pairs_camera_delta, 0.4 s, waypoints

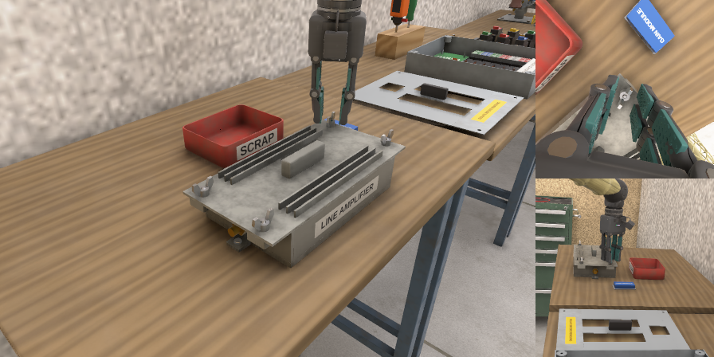R 105 -116 686, 1 85 52, 98 9 -16, 28. Camera 352, -1 -85 -52

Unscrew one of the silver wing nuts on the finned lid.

position x=+0 y=+0 z=+0 rotation rx=+0.1 ry=-4.6 rz=-3.1 grip=-28
